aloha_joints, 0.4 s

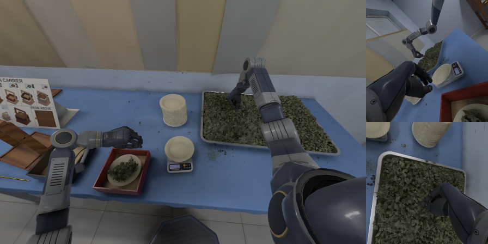R joints 36 73 -38 44 41 -101 -49, 578 -426 910, -35 -37 -86, 68 53 -50, 0, tips 15 55 121, 24 52 126, 5 41 121, -13 48 122, -28 50 110. L joints 51 35 -49 92 93 -89 -73, 454 112 901, 15 -49 -86, 1 87 -50, 4, tips 15 -37 125, 23 -56 126, 6 -56 125, -10 -40 66, -22 -39 60. Torso joints 522. Base. Head -12 47. Camera 112 -17 1382, 67 -14 -73, -21 -98 0
[0.890, 0.609, -0.857, 1.603, 1.622, -1.552, -1.270, 0.04, 0.015, -0.037, 0.125, 0.023, -0.056, 0.126, 0.006, -0.056, 0.125, -0.010, -0.040, 0.066, -0.022, -0.039, 0.060, 0.631, 1.274, -0.659, 0.769, 0.711, -1.760, -0.859, 0.00, 0.015, 0.055, 0.121, 0.024, 0.052, 0.126, 0.005, 0.041, 0.121, -0.013, 0.048, 0.122, -0.028, 0.050, 0.110, 0.522, 0.000, 0.000, 0.000, -0.209, 0.819]

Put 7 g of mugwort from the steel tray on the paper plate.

[0.891, 0.608, -0.857, 1.604, 1.622, -1.552, -1.269, 0.04, 0.015, -0.038, 0.125, 0.023, -0.056, 0.126, 0.006, -0.056, 0.125, -0.010, -0.039, 0.066, -0.021, -0.039, 0.060, 0.638, 1.260, -0.633, 0.788, 0.736, -1.743, -0.874, 0.61, 0.012, 0.004, 0.126, 0.021, 0.095, 0.127, 0.002, 0.095, 0.127, -0.016, 0.097, 0.123, -0.031, 0.093, 0.108, 0.522, 0.000, 0.000, 0.000, -0.208, 0.819]
